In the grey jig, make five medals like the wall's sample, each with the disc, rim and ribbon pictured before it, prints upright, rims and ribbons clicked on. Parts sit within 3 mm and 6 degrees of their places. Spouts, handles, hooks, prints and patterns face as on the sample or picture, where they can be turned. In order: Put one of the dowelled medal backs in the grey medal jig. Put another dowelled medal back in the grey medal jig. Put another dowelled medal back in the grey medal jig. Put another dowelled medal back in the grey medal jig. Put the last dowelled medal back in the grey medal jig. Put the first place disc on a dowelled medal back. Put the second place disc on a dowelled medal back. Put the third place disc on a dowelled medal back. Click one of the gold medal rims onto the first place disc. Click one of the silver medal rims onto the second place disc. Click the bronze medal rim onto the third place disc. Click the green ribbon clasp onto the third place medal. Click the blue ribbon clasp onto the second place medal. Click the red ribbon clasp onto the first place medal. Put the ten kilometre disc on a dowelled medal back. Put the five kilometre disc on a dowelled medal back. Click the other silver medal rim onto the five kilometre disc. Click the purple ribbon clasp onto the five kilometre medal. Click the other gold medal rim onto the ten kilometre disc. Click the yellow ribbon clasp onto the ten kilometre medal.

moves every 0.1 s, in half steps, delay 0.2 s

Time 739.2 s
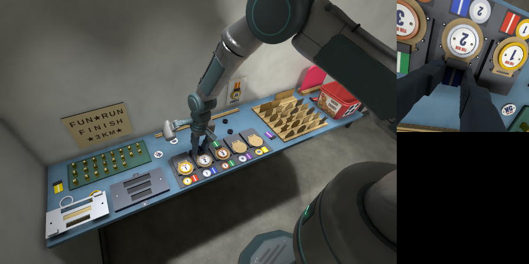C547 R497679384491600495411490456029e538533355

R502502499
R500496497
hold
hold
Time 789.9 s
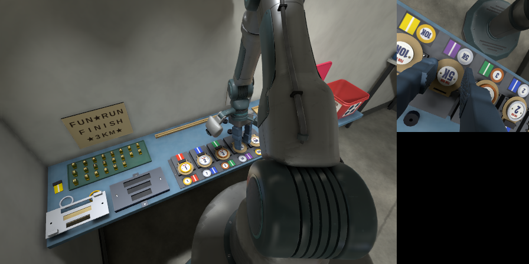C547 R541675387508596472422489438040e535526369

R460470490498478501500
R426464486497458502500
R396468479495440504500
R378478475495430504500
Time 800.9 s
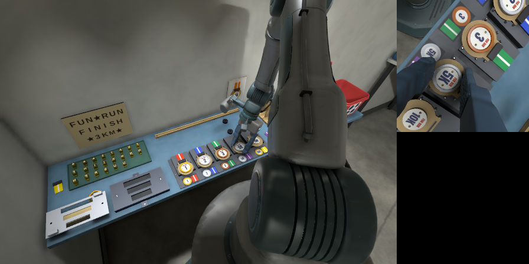C547 R538679394475596486426490566044e549529369

R499498496500500500510
R499498496500500500507
hold
hold
hold
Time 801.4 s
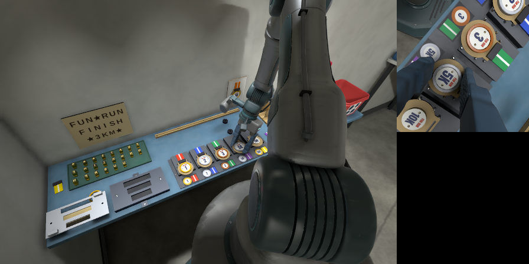C547 R537679394475596485425490566053e549529369

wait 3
R500496500
R498490501
R496484501
R497480500
R499480498
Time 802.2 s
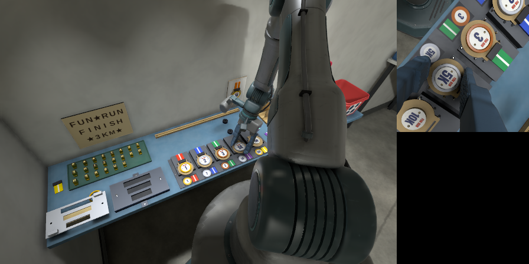C547 R537679394475596486425490566051e549528369

R500486497
hold
hold
hold
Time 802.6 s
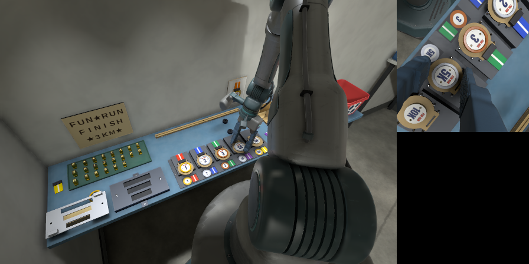C547 R537676394475596486426490566051e548526368

R519490505500502497487
R543486513501504494500
R582486525501510492500
R611494533500512487500
R633498542501514482500
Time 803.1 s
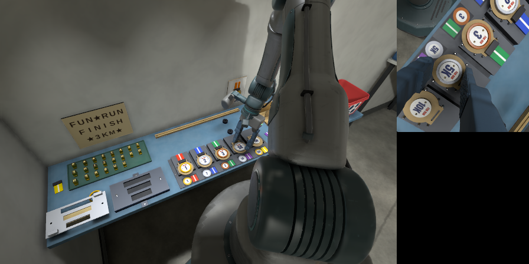C547 R541674396476596486426491567038e550525367

R636502542501512479500
R626512540504510479500
R608520533504508482500
R570522522502506486500
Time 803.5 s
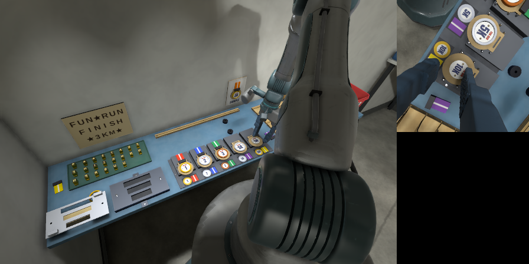C547 R565674404485598488432498573038e561528366

R534518512501504492500
R508510501
R502502499
hold
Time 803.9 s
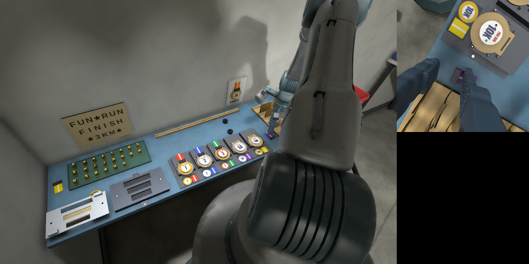C547 R581679410493599490436503576038e567535367

hold
R506506488502498499500
R511512479
R512516476
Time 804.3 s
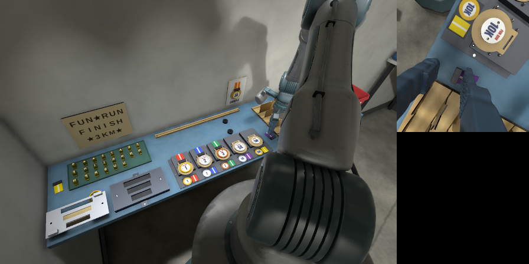C547 R581679410494599490435503576038e567535367

R508514484
R504514492
R500512497
hold
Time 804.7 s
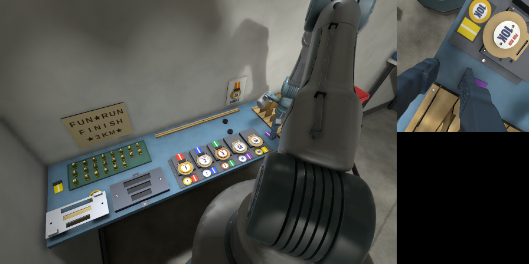C547 R583683406494599491435503576038e569536366

R497508502
R489506511
R480506520
R474506525
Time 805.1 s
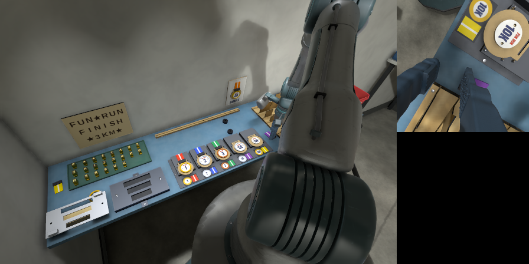C547 R583683406495599491435503576038e569537367

R472508526
R472508526
R472506526
R471506527
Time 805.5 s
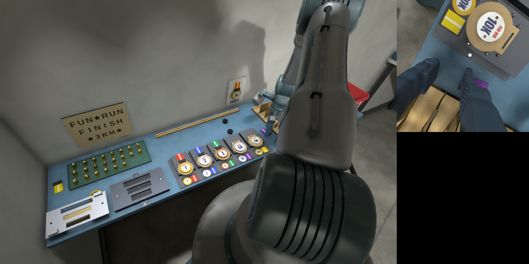C547 R579683412495599491435504576038e566539369

R472508526
R473508528
R473508528
R471508527
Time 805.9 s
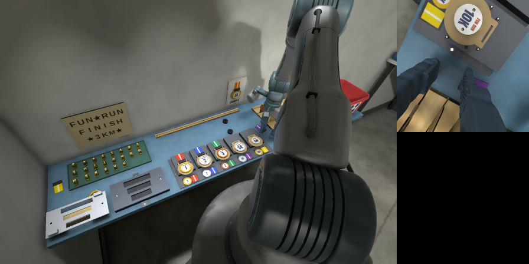C547 R574683418495599491435504576038e562541371

R471506527
R471506527
R474508525
R481508515
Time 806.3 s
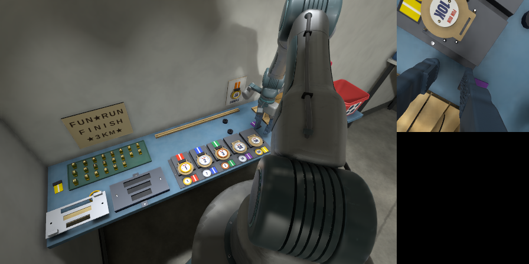C547 R569683424495599491435504576038e558543373

hold
hold
hold
R498498497
R498488497
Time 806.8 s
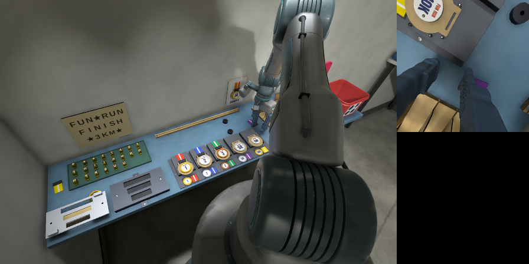C547 R566683427495600491435503576038e556545374

R498478497
R500470493500498500500
R503470478497490502500
R505472461496476505500
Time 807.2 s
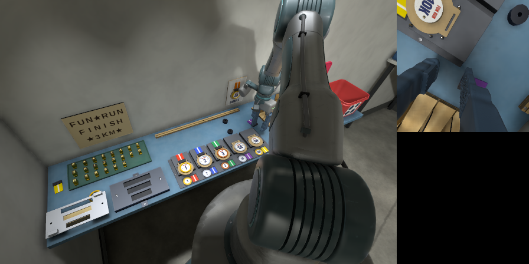C547 R566681427495599491435503576038e556544373

R506480442494458509500
R505488434495442514500
R502494440497430515500
R501494462501426514500
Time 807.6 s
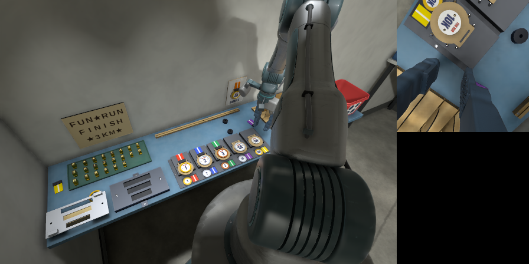C547 R567677420493599488424503564038e557538371

R496496491505422514500
R491500514510420513500
R487502545516418511500
R481504565519418508500
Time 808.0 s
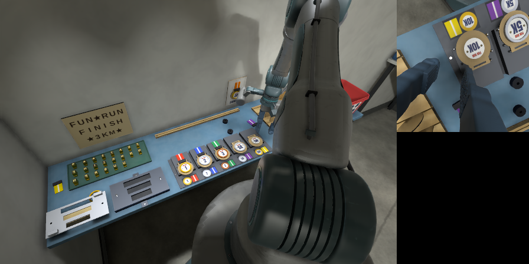C547 R567676413491598484402494519038e559535369

R480508576519426505500
R480512573518438504500
R485514549514460502500
R492510526508482501500
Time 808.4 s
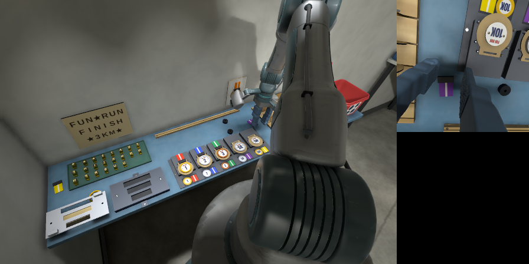C547 R564677424492599490408489463038e556539372

R496506505
hold
R500498497500500500500
hold
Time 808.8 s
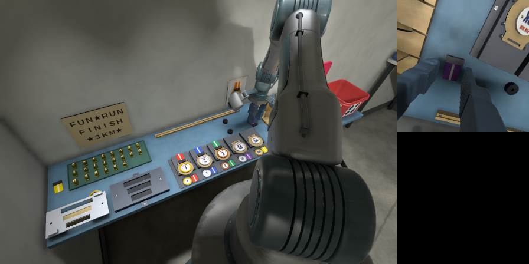C547 R562680432492600495416491446038e554544374

hold
R499508498
R497516500501500502500
R497522500
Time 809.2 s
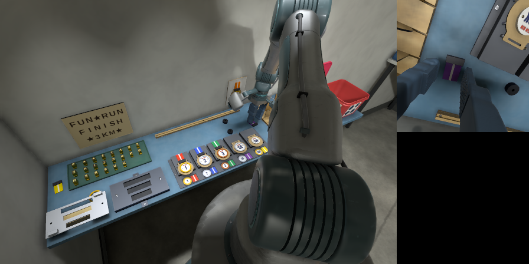C547 R562680432492600495417491446038e554544374

R500518500
hold
hold
hold
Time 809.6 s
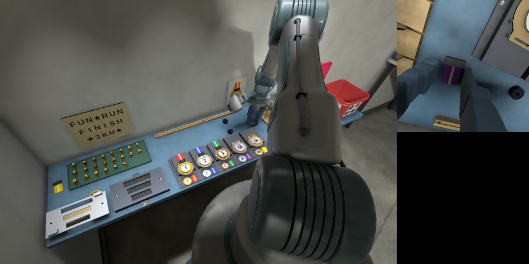C547 R561685432492600495417490446038e554548375

hold
R499498498500500500484
hold
hold
hold
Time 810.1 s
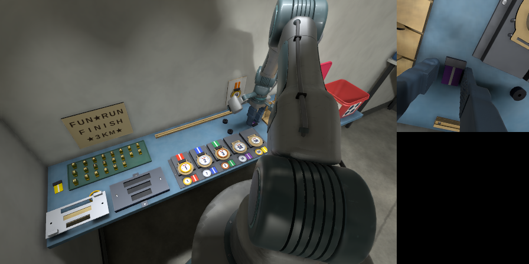C547 R561685432492600495417490446037e554548375

hold
hold
R500488497
R500478497
R500470497
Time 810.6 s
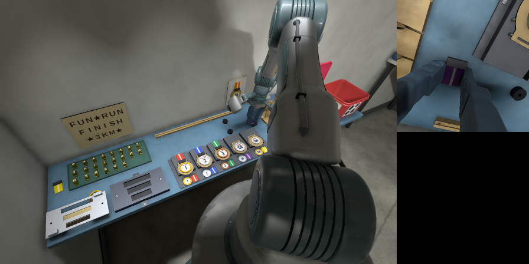C547 R561685432492600495417490446028e554548375

R499466496
R491462489
R481464475500504500500
R462474456498506501500
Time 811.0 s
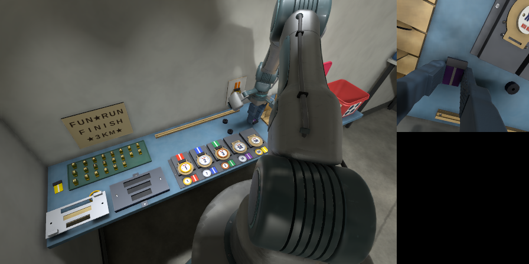C547 R561679431492600495417490446028e554542373

R448488439498508501500
R439496431498510501500
R437498427498510501500
R434498427498510501500
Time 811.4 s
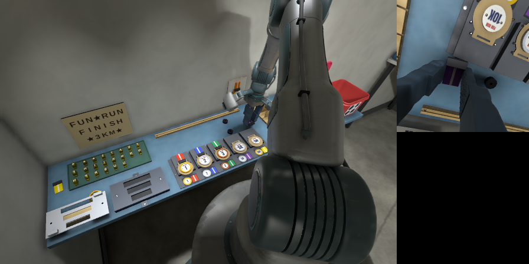C547 R553676423491600495414490450028e551535371

R435498429500508500500
R444500437500508500500
R455504448500506500500
R473508468500504500500
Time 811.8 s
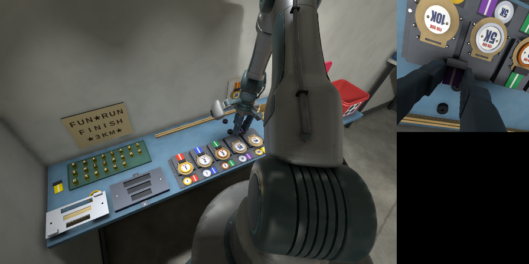C547 R540676409491600496411490455028e543527369

R485508484
R495504494
hold
hold
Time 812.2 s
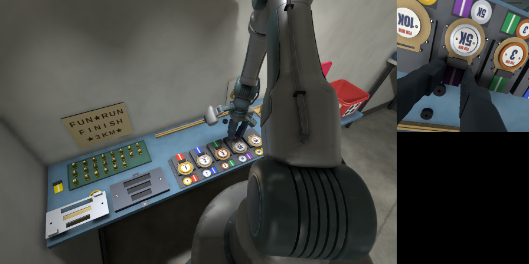C547 R535678403491600496410490457028e539526369

R496500495500498500500
R494504495500496500500
R494508495502496499500
R498508497
R500508497
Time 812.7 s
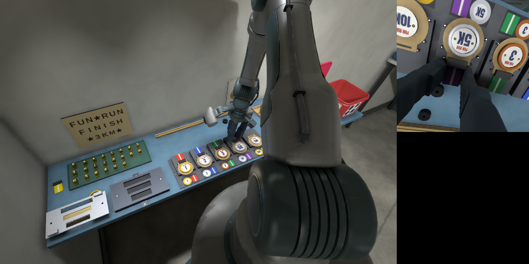C547 R535679402491600496411490456028e539526369

R500508497
R499502498500502500500
R497496500
R497496500501502502500
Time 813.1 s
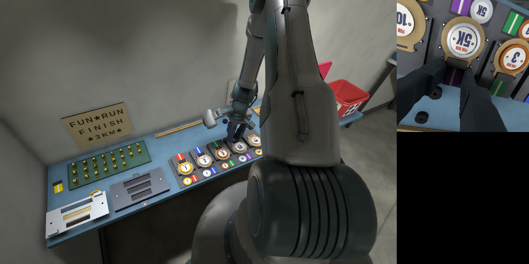C547 R534681402492600496411491456028e538528370

hold
R500496497
hold
hold
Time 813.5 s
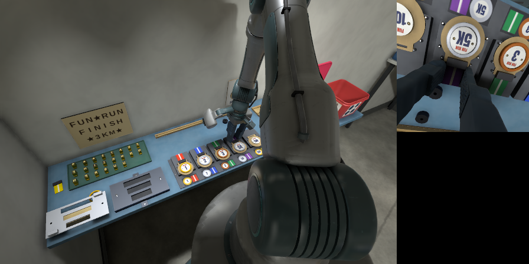C547 R534680403491600496411491456028e538528370

R500496497500500500510
R499496498500500500508
hold
hold
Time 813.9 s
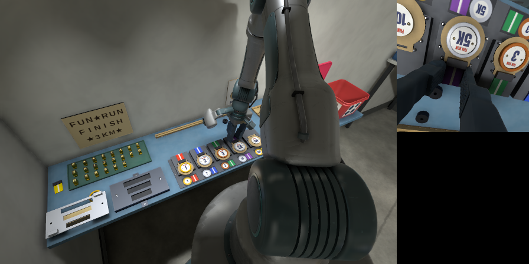C547 R534680402491600496411490456030e538527370

R500498497
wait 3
R499494498
R498488497
R498480497
R498478497
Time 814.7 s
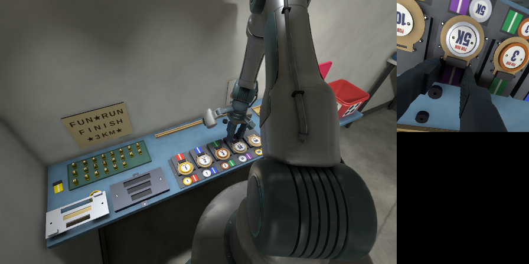C547 R534680403491600496410490456037e538527369

R498482497
R500490497
hold
hold
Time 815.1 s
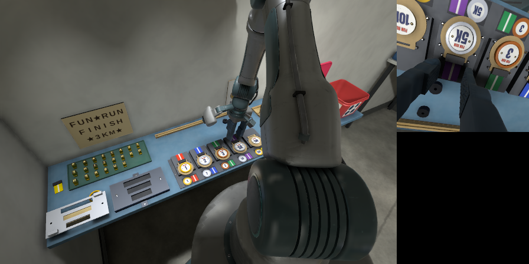C547 R534677402491600497410491456037e538524368

hold
R480486490499488498516
R454478482499472498500
R414476467497448500500
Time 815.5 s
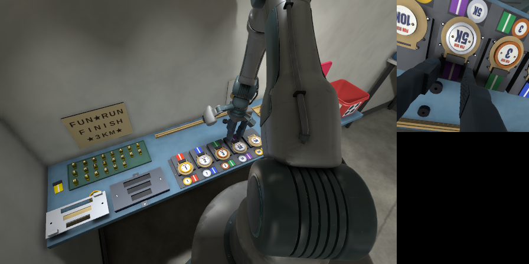C547 R534677402491600496410490456037e538524368

R388484455496428498500
R373492446496416498500
R373496446497410500500
R377496445496410501500
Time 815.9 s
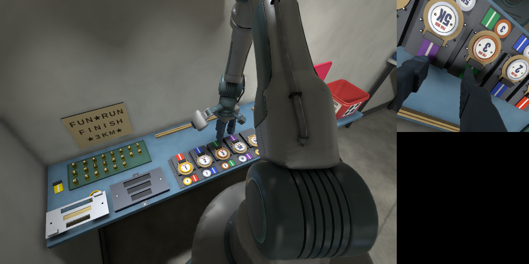C547 R519673397494600492429490430053e526521366

R380496446496410501500
R381498447497410502500
R384500448498410501500
R387500451500410503500
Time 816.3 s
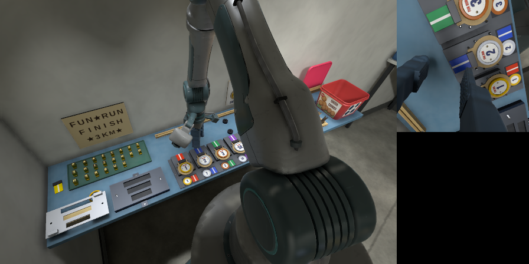C547 R494673386502599488484489402053e504520361

R385500452500412503500
R385500452500412503500
R381500450501412502500
R380500448502414503500
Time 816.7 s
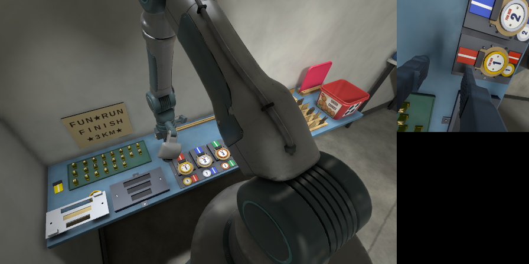C547 R471673376508599491546488412053e485521353

R377500448502414503500
R373498446505414504500
R369500444505414504500
R367502438506414505500
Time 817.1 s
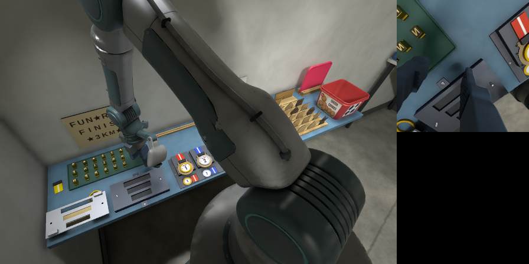C547 R443674364511599499592489462053e464523336

R366508437506416505500
R380516438506428505500
R403524449506442505500
R440526468505464504500
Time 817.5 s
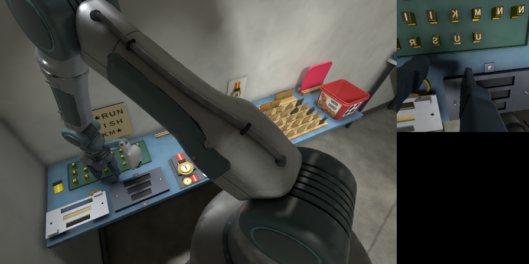C547 R419675353507599508599492514053e454527325

R473520485502484503500
R495510496
R501502502500500503500
hold
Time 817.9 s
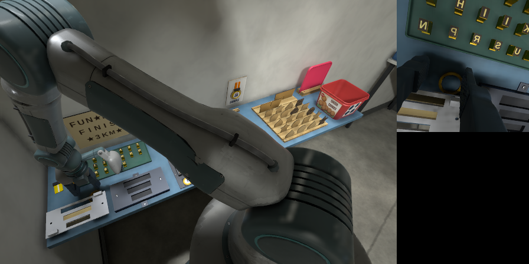C547 R404680346503599513591492541053e447533318

hold
hold
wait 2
R506496501
hold
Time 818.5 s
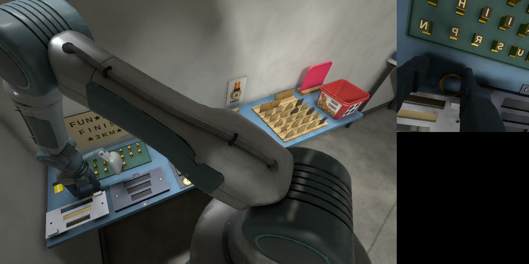C547 R404680346502599513591493541053e447534318

hold
hold
R496504491
R488510481
R487514480
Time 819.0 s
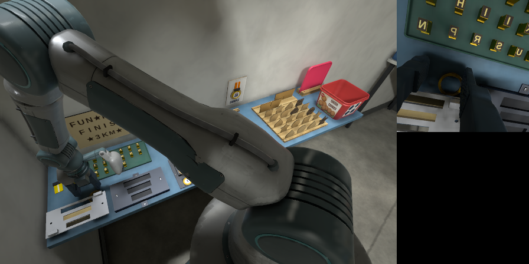C547 R405680346502599513591493541053e447534318

R491514489498500501500
R499514496
R502512499
R502508499500500500500
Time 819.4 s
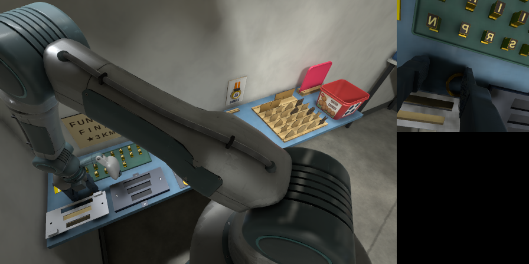C547 R402683343502599513591493541053e445536316

R501508502
R497508510
R493508518
R493508523
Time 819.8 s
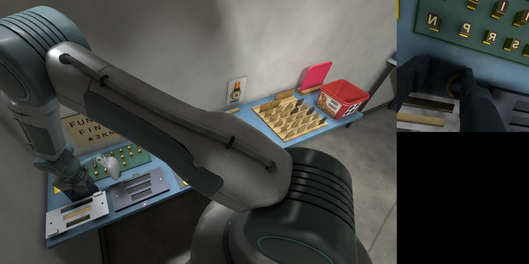C547 R402684343502599512591493542053e445537317

R494508525
R498508517
R502508509
hold
